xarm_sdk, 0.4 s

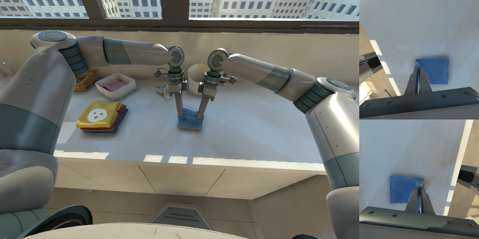R 566 -52 89, -18 15 -97, -98 6 19, 11. L 571 47 91, -21 -13 -97, 98 -6 -20, 8. Base. Head 6 48. Camera 135 8 521, 67 7 -74, 10 -99 0
right.set_servo_cartesian([566.2, -52.1, 88.6, 168.7, 7.6, -95.0])
right.set_gripper_position(76)
left.set_servo_cartesian([570.8, 47.0, 91.4, -168.3, 8.2, 87.9])
left.set_gripper_position(55)
base.move(0.0, 0.0, 0.0)
head.move(5.7, 47.5)

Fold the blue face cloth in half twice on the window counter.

right.set_servo_cartesian([602.5, -54.3, 63.4, 162.0, 7.3, -96.4])
right.set_gripper_position(55)
left.set_servo_cartesian([608.3, 44.1, 65.1, -161.8, 7.8, 88.8])
left.set_gripper_position(42)
